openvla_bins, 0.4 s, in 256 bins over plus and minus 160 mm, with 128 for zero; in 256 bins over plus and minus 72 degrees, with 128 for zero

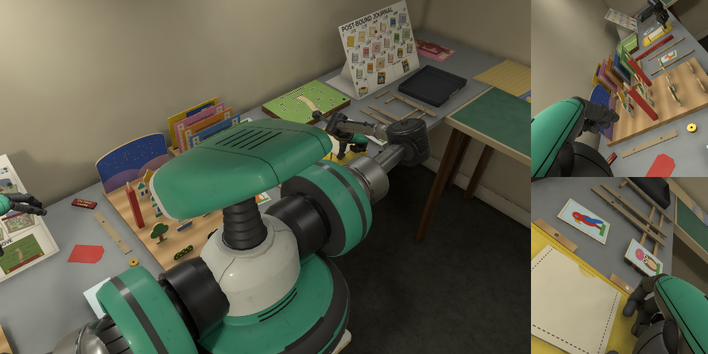R 294 -80 1528, 4 71 70, 76 -47 44, 25, tips 18 19 107, 17 74 107, 6 43 75, -10 40 66, -21 39 60. L -536 118 949, 16 56 82, -56 73 -39, 96, tips 15 12 123, 21 -106 124, 4 -106 125, -13 -107 122, -28 -104 102. Base. Camera 992, 0 -73 -68

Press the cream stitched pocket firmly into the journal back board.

108 106 128 127 124 127 66 127 129 128 128 128 128 128 128 128 128 128 128 128 128 128 128 128 128 128 128 128 255 128 128 128 128 128 128 128 128 128 128 128 128 128 128 128 128 128 128
